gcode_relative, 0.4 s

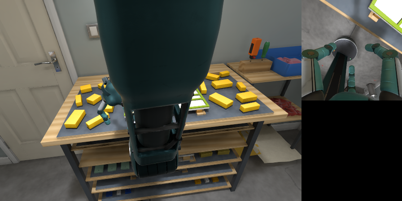R 407 111 1022, 5 1 -100, 6 -100 0, 83, tips 0 -54 153, 41 24 152, -41 24 152. Base. Camera -58 9 1404, 83 0 -55, -4 -100 -5

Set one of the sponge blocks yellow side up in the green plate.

G91 G1 X1.6 Y7.3 Z3.8 A-0.6 B1.8 C-1.3 S92.4
M100 (thumb) 0.0 -4.3 -0.3
M100 (index) 8.7 5.5 0.2
M100 (middle) -8.9 5.6 0.2
